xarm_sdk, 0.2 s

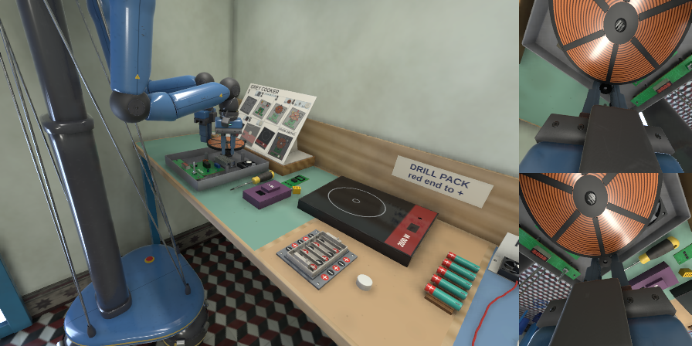R 327 -210 958, 0 1 -100, 86 -51 -1, 22. L 328 -45 960, 0 1 -100, -87 -49 -1, 22. Base. Camera -184 -947 1295, 61 66 -43, 75 -65 7
right.set_servo_cartesian([326.6, -210.4, 958.4, -179.7, -0.5, 59.4])
right.set_gripper_position(202)
left.set_servo_cartesian([328.3, -45.3, 959.5, -179.7, 0.2, -60.4])
left.set_gripper_position(202)
base.move(0.0, 0.0, 0.0)

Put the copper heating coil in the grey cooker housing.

right.set_servo_cartesian([324.7, -211.4, 936.9, -180.2, -0.4, 59.4])
right.set_gripper_position(1)
left.set_servo_cartesian([326.2, -45.0, 938.5, -179.7, 0.3, -60.0])
left.set_gripper_position(0)
base.move(0.0, -0.1, 0.0)
